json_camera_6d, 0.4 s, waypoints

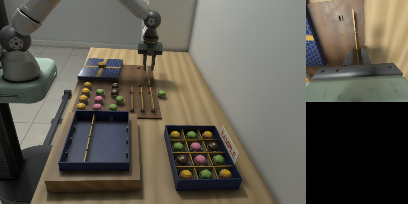R -21 -163 1158, -8 85 53, 99 3 11, 26. Base. Camera 528, 8 -85 -52
{"arm": {"position": [-0.021, -0.163, 1.158], "rotation": [-0.083, -0.532, 0.843, 0.993, 0.026, 0.114], "gripper": 0.026}, "base": [0.000, 0.000, 0.000]}

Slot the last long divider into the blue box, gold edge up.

{"arm": {"position": [-0.024, -0.140, 1.172], "rotation": [-0.092, -0.532, 0.842, 0.992, 0.021, 0.121], "gripper": 0.026}, "base": [0.000, 0.000, 0.000]}
